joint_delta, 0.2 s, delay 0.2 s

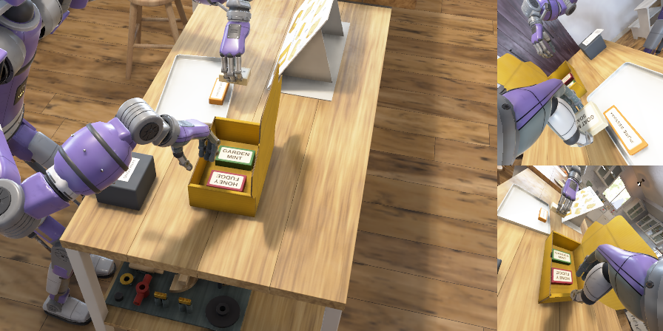R joints 94 51 -52 109 80 -68 -14, 541 -128 161, 17 1 -99, 47 88 8, 29, tips 15 25 125, 21 69 125, 4 69 126, -12 69 122. L joints 91 59 -51 87 107 -82 -69, 521 263 110, 10 -1 -100, 0 100 0, 47, tips 15 -9 124, 21 -71 126, 4 -71 125, -12 -70 122. Torso joints 370. Base. Camera 862 -976 1088, -16 67 -72, 97 24 1

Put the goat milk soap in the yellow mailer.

R499500500500501501499499t500500499i500500500r500499500 L573355454448427521599485t500479498i500511498m500504498r500504499 B500500500
